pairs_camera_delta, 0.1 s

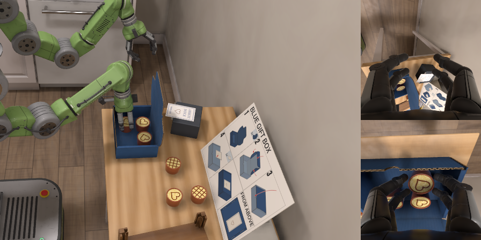R -213 4 1658, -1 67 74, -16 -73 66, 52, tips 19 -34 146, 18 35 146, -18 33 146, -18 -33 146. L -147 -276 1746, 33 72 61, 91 -41 -1, 51, tips 19 33 146, 18 -34 146, -18 -34 146, -18 34 146. Base. Camera 1264, 14 -69 -71

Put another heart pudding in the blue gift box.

R: position x=+6 y=-21 z=-25 rotation rx=-0.1 ry=+0.0 rz=+0.1 grip=+1 thumb thumb_x=+0 thumb_y=+0 thumb_z=+0 index index_x=+0 index_y=+1 index_z=+0 middle middle_x=+0 middle_y=+1 middle_z=+0 ring ring_x=+0 ring_y=+0 ring_z=+0 | L: position x=+30 y=+25 z=-15 rotation rx=+0.1 ry=+0.1 rz=+0.0 grip=+1 index index_x=+0 index_y=+0 index_z=+0 middle middle_x=+0 middle_y=+0 middle_z=+0 ring ring_x=+0 ring_y=+0 ring_z=+0 | base forward=+0 left=+0 turn_left=+0.0
